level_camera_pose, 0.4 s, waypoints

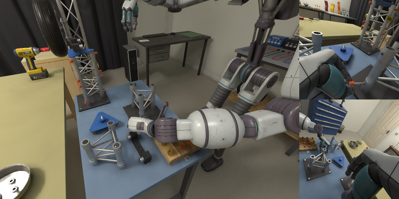R -109 147 933, 0 100 0, -41 0 -91, 44, tips 21 26 153, 34 90 154, 9 90 154. L -54 530 511, 1 70 71, 100 0 -1, 0, tips 22 -44 153, 24 -73 155, 9 -56 79. Base. Camera 1283, 0 60 80, 100 1 0
R473537483500600500459500409044t500500500i500500500m500500500 L486633378501570571600500499000t500500500i500500500m500500500 B500500500

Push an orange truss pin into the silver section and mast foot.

R473537483499600500459500409045t500499500 L487633378501570571600500499000t502491497i501510497
